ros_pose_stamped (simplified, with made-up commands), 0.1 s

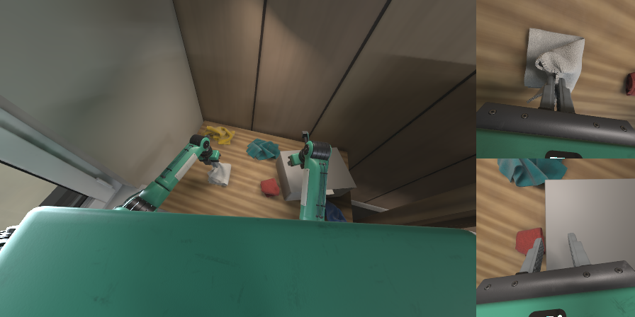R 534 -252 1030, 33 7 -94, 30 -95 4, 40. L 564 157 908, -2 -24 -97, -13 -96 24, 5. Base. Head 3 58. Camera 124 4 1702, 53 3 -85, 5 -100 0
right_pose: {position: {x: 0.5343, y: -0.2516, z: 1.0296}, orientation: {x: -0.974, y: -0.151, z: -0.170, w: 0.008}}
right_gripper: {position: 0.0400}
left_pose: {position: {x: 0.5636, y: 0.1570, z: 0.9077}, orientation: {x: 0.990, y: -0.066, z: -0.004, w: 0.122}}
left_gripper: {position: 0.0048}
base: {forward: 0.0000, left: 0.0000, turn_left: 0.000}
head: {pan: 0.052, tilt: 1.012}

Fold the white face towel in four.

right_pose: {position: {x: 0.5342, y: -0.2518, z: 1.0297}, orientation: {x: -0.974, y: -0.151, z: -0.170, w: 0.008}}
left_pose: {position: {x: 0.5608, y: 0.1362, z: 0.9126}, orientation: {x: 0.989, y: -0.065, z: -0.008, w: 0.136}}
left_gripper: {position: 0.0000}
head: {pan: 0.050, tilt: 1.011}
